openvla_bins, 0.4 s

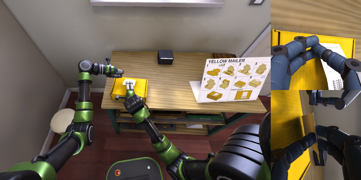R -42 -32 782, -13 -68 72, 7 -73 -68, 0, tips 0 -6 144, 12 6 146, -12 6 146. L -98 -103 839, 51 12 85, 86 -16 -49, 0, tips 0 2 141, 12 -4 145, -12 -4 146. Base. Head -8 55. Camera 764, 0 -57 -82

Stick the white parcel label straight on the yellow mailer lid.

127 140 135 106 125 130 0 128 127 129 128 130 129 128 130 129 148 133 133 128 128 128 0 128 131 129 128 126 129 128 126 129 128 128 128 128 128
